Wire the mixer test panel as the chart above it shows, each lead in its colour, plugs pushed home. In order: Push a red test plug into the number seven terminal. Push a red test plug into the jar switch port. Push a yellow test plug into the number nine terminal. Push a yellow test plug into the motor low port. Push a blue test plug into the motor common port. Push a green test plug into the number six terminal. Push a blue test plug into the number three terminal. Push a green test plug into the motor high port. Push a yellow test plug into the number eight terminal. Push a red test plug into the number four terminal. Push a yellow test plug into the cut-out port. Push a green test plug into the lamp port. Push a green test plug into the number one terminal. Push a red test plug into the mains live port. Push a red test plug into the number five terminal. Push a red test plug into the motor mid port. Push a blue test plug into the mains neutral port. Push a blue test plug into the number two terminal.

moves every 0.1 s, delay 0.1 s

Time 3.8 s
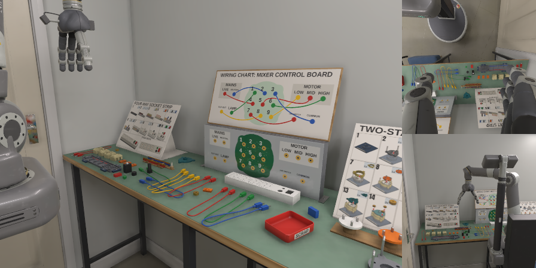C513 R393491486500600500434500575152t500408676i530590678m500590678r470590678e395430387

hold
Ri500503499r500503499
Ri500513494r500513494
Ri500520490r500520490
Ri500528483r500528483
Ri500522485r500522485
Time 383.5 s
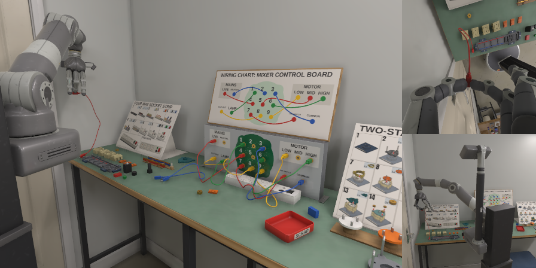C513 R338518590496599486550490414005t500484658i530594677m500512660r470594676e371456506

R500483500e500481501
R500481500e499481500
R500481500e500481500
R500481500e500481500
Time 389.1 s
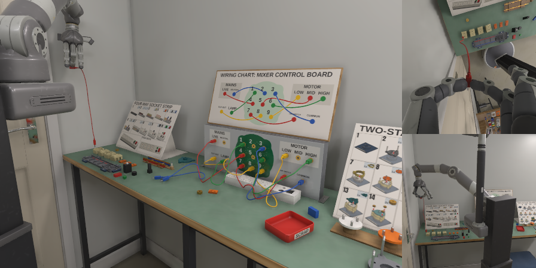C513 R338489590496599486550490414005t500484658i530594677m500512660r470594676e371425506

hold
hold
hold
hold
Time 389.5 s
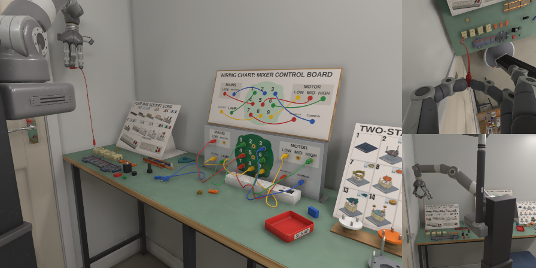C513 R338489590496599486550490414005t500484658i530594677m500512660r470594676e371425506

hold
hold
hold
hold
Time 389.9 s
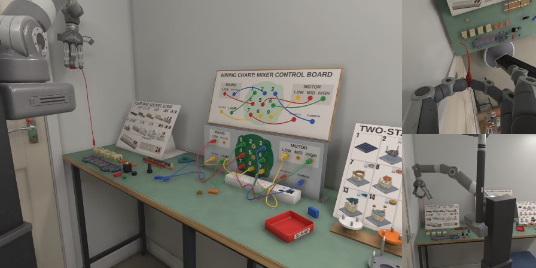C513 R338489590496599486550490414005t500484658i530594677m500512660r470594676e371425506

hold
hold
hold
hold
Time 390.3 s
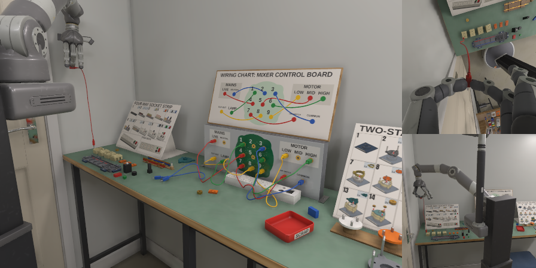C513 R338489590496599486550490414005t500484658i530594677m500512660r470594676e371425506

hold
R503493498500498500500
R506487495500496500500
R510483492500494500500
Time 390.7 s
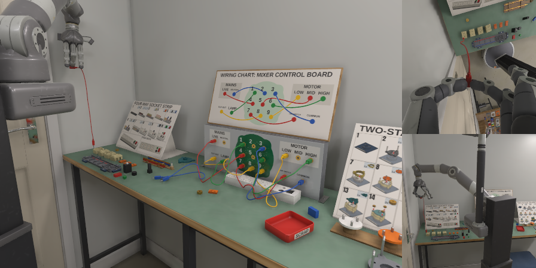C513 R339486589496599486553490416005t500484658i530594677m500512660r470594676e372424505

R513482490500493500500
R516483488500491500500
R519484485499489499500
R523483482499488499500
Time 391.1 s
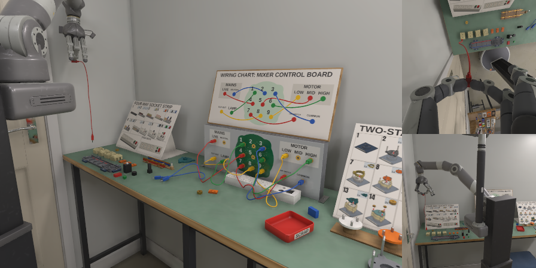C513 R345480585498599486562490423005t500484658i530594677m500512660r470594676e376416499

R526484480500486500500
R530484477500484500500
R533485475499483500500
R534486474499483500500e519478474
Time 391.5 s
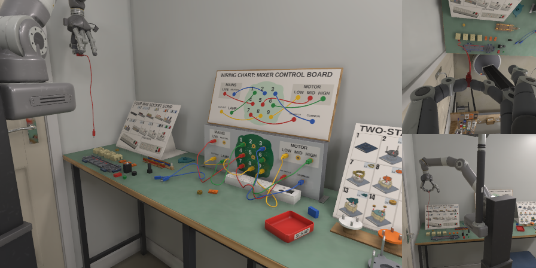C513 R359472574502599486581490442005t500484658i530594677m500512660r470594676e383405488

R534488474499483500500
R536488474499482500500
R536489473499482500500
R535490472500483499500
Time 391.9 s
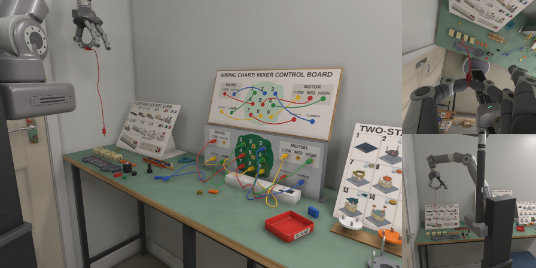C513 R375467562506599487594490466005t500484658i530594677m500512660r470594676e390395475

R535491472500483499500
R536491471499482500500
R536492471499482500500
R536493471499482499500
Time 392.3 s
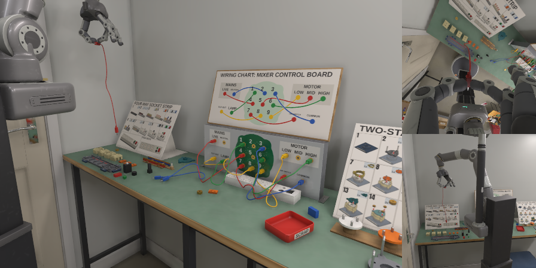C513 R390464551509599489599490490005t500484658i530594677m500512660r470594676e391388459

R536493470499482499500
R536493470499483500500
R537493470500483500500
R537494470500482500500
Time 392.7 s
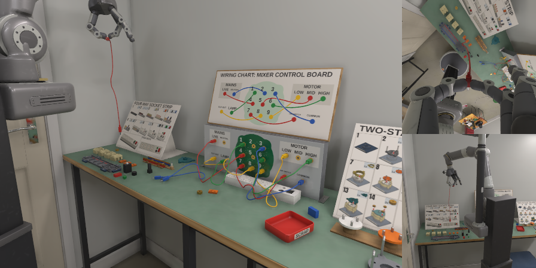C513 R406461538512599492598490517005t500484658i530594677m500512660r470594676e388384444

R536495469499482499500
R536495469499483499500
R537495469499483500500
R537496468500482500500
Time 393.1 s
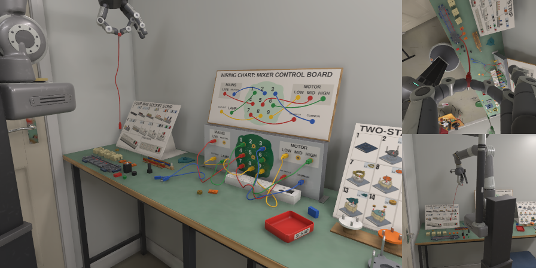C513 R425458523514599496588490547005t500484658i530594677m500512660r470594676e383382433

R536497468500482499500
R535496468499483499500
R536496469499483500500
R537497468500483500500
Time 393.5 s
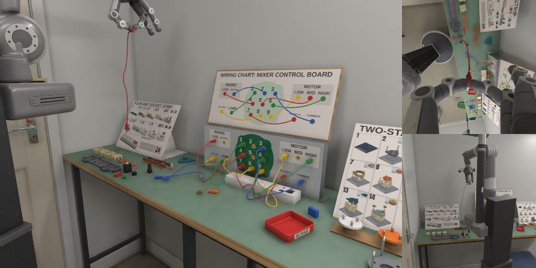C513 R441457509515599500572490569005t500484658i530594677m500512660r470594676e379382425

R536498467500483500500
R535497467499483499500
R536497468499483499500
R536498468500483500500
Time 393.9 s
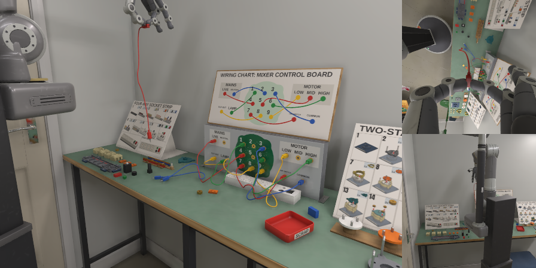C513 R455456496514599503553489584005t500484658i530594677m500512660r470594676e378382422

R536498467500483500500
R535498467499483499500
R535498467499483499500
R535499467500484500500
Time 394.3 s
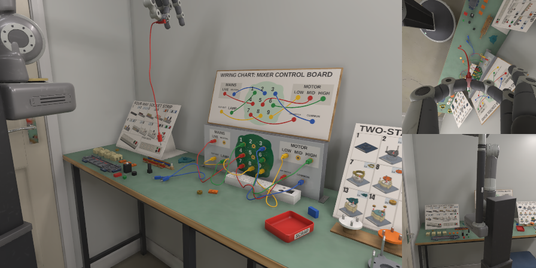C513 R473455480513599507526490596005t500484658i530594677m500512660r470594676e380382423

R535498467500484500500
R536498466499483499500
R535498467499483499500
R534499467500484500500
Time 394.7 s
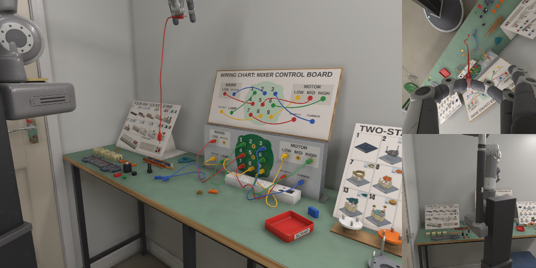C513 R487454467511599510503490599005t500484658i530594677m500512660r470594676e388382426

R535499466500484500500t500508496m500487492
R535499466500483499500
R535499467500483499500
R534499468499484499500
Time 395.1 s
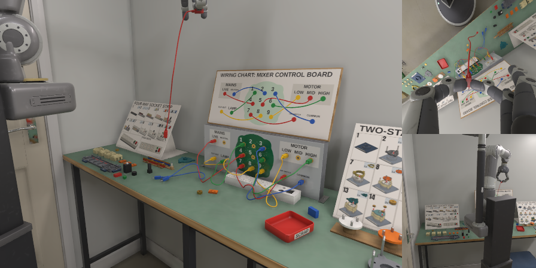C513 R503454452508599513478489597005t500484658i530594677m500512660r470594676e401384431

R533499468499485499500e535509502
R530500470500485500500e534510498
R528500471500486500500
R526499475500488499500
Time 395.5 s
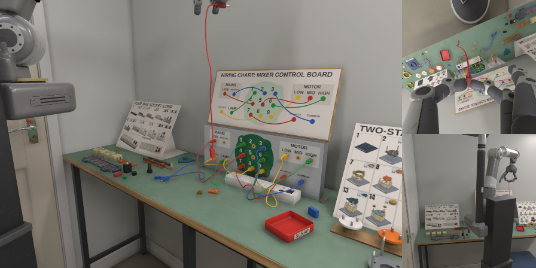C513 R517453438504599514455489589005t500484658i530594677m500512660r470594676e417388432

R523499478500489499500
R519499481500491499500
R517500482499492499500
R515500485499493500500
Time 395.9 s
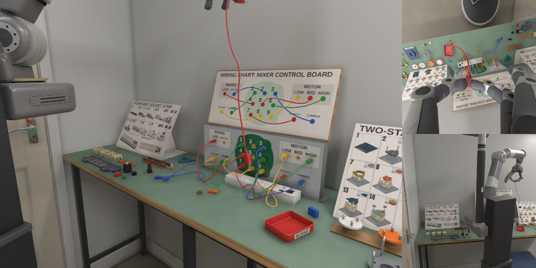C513 R527453429503599515442490580005t500484658i530594677m500512660r470594676e428394430

R513500489500494500500e516509483
R511501491500495500500e512507474
R509499489500496499500e509506474
R505498493e506503483
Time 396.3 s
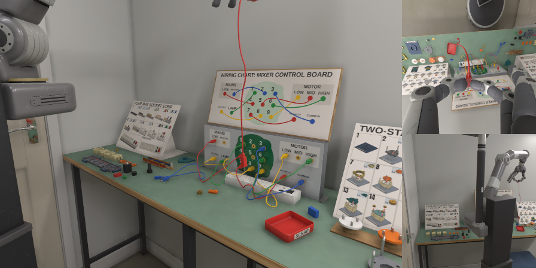C513 R532453423501599514434490575005t500484658i530594677m500512660r470594676e435397421

R501499498500499500500
R500500501
hold
hold
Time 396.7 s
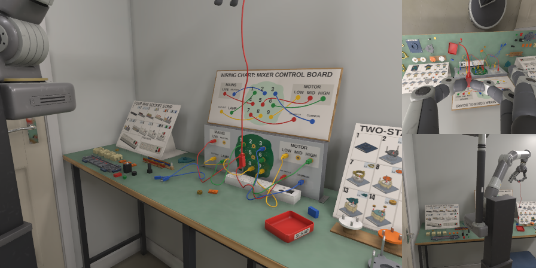C513 R533453422501599514433490574005t500484658i530594677m500512660r470594676e435398419

hold
hold
R499501501
R500506500e499506499
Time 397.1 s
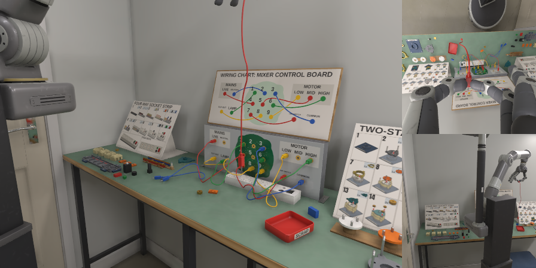C513 R533453422501599514433490574005t500484658i530594677m500512660r470594676e435398419

R500513500e500514499
R500519500e500519500
R500523501e499520501
R500525500e499520500
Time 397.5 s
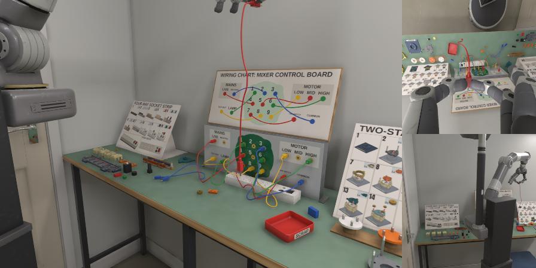C513 R533461422501599514433490574005t500484658i530594677m500512660r470594676e435405419

R500522500e499520500
R499520500e499520500
R499519500e500520500
R500519500e500520500
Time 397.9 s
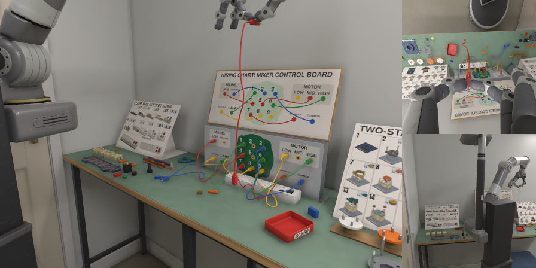C513 R533471422501599514433490574005t500484658i530594677m500512660r470594676e435414419

R500520500e500520500
R500520500e500520500
R500519500e500520500
R500519500e500520500
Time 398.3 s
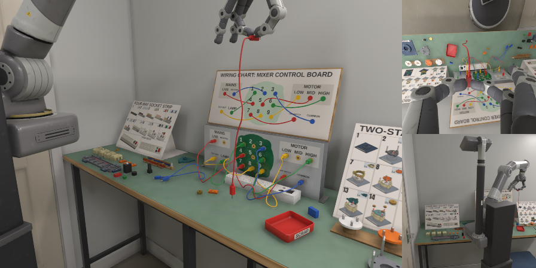C513 R533479422501599514433490574005t500484658i530594677m500512660r470594676e435423419

R500519500e500520500
R500518500e500520500
R499516500e500520500
R499510500e500517500
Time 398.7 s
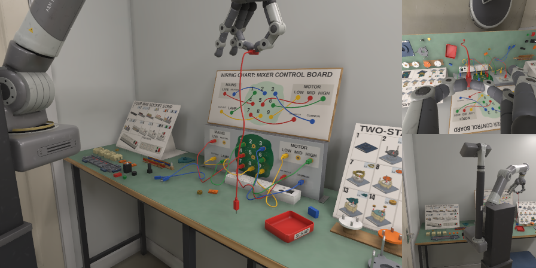C513 R533487422501599514433490574005t500484658i530594677m500512660r470594676e435432419

R500503500
hold
hold
hold
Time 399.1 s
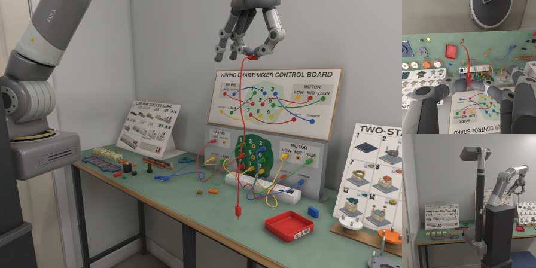C513 R533489422501599514433490574005t500484658i530594677m500512660r470594676e435434419

hold
hold
hold
hold
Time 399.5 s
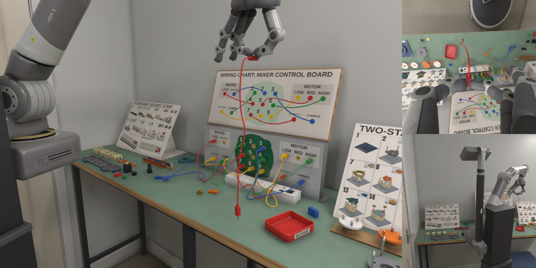C513 R533489422501599514433490574005t500484658i530594677m500512660r470594676e435434419

hold
hold
Rt500508495i500504498m500488493r500503499
Ri500509496r500509496
Ri500509496r500509496
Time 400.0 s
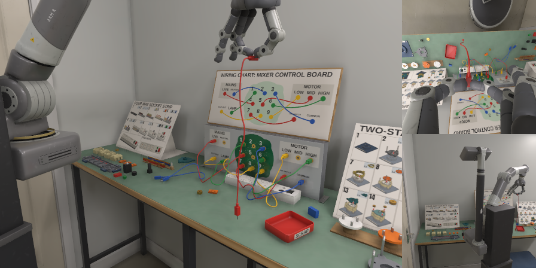C513 R533489422501599514433490574005t500485658i530598675m500512660r470598675e435434419

Ri500509495r500509495
Ri500508495r500508495
Ri500508495r500508495
Ri500508495r500508495
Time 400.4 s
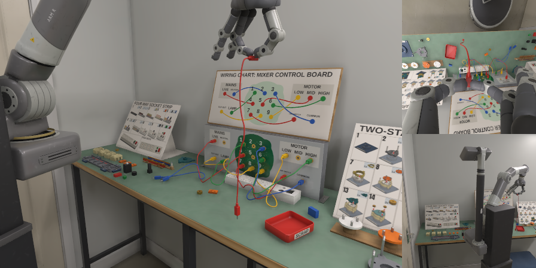C513 R533489422501599514433490574005t500485658i530609669m500512660r470608669e435434419

Ri500508494r500508494
Ri500507495r500508494
hold
hold
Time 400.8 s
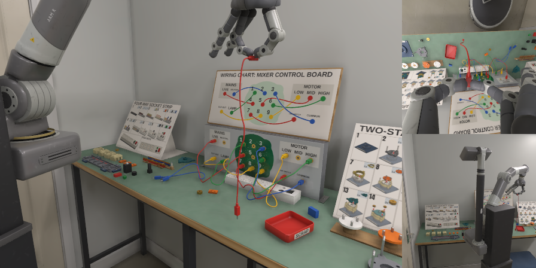C513 R533489422501599514433490574005t500485658i530617663m500512660r470617663e435434419

hold
hold
R499500500
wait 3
R498506501
R495512502
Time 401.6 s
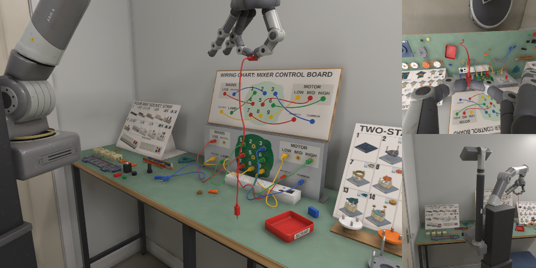C513 R533490422501599514433490574005t500485658i530619662m500512660r470619662e434434419

R492516505500499500500
R490519507
R487523509500499500500
R483525512501498500500
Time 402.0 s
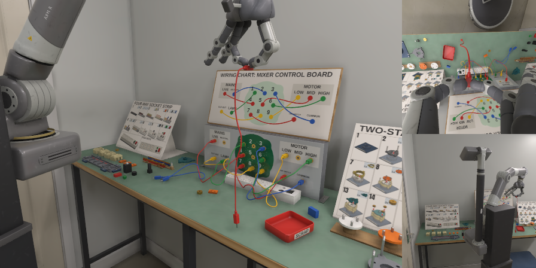C513 R529498425500599514432490573005t500485658i530618663m500512660r470619662e429430420

R479525515501497500500
R477524517500496500500
R475523519500496500500
R474522519500496500500
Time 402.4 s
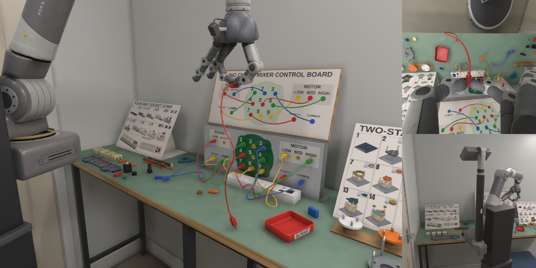C513 R520509432500599515429489569005t500485658i530618663m500512660r470619662e421426422

R474521519500496500500
R475522519500496500500
R476523518500495500500
R476524517500495501500
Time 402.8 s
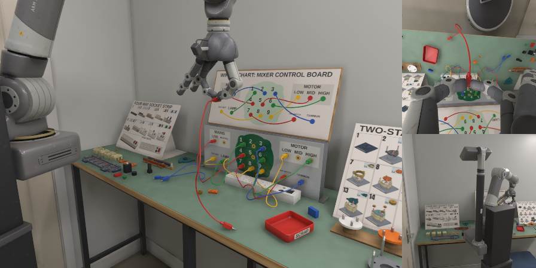C513 R508519440499599515424490565005t500485658i530618663m500512660r470619662e414423424

R477525516500495501500
R477526516500495500500
R477527515500496500500
R478528514501496501500
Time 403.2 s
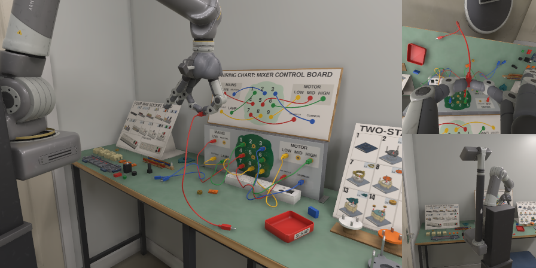C513 R498531447498599515420490559005t500485658i530618663m500512660r470619662e410422426

R479529514501495501500
R479529514500495500500
R479530513500495500500
R480530513501495500500
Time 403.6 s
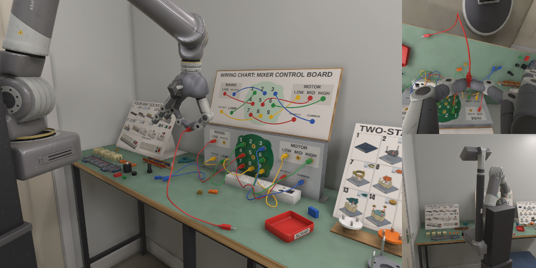C513 R488544453496599515416489553005t500485658i530618663m500512660r470619662e410422427

R483531513501495501500
R483531512500495501500
R484532512500495500500
R484533512501495500500
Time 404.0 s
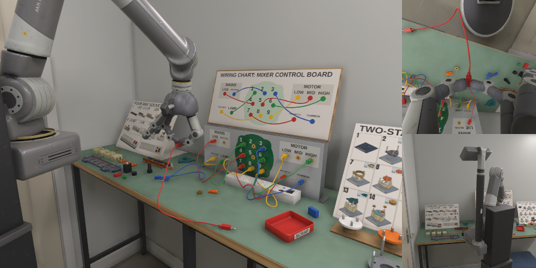C513 R479560460494599515412488545005t500485658i530618663m500512660r470619662e415424429

R486534512501495500500
R489534511500495500500
R490535512500496500500
R491534514501496500500
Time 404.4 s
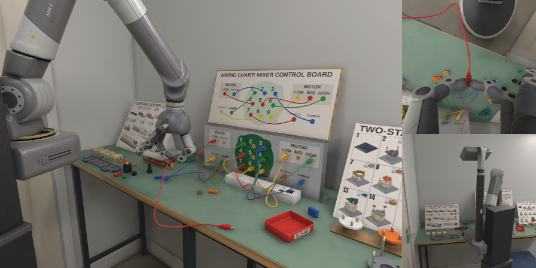C513 R475574464492599515409487539005t500485658i530618663m500512660r470619662e426428431

R493533515501496500500
R496532515500496500500
R498528514500497500500
R499523513500498500500
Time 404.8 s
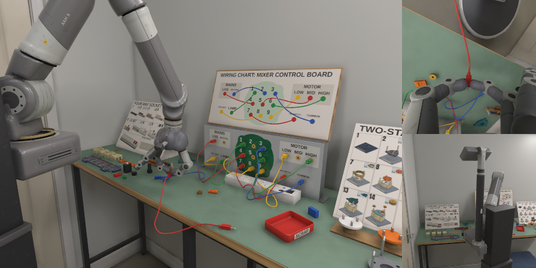C513 R472590472490598514407486533005t500485658i530618663m500512660r470619662e437436436

R500518510
R501514508500499499500
R501507505
hold
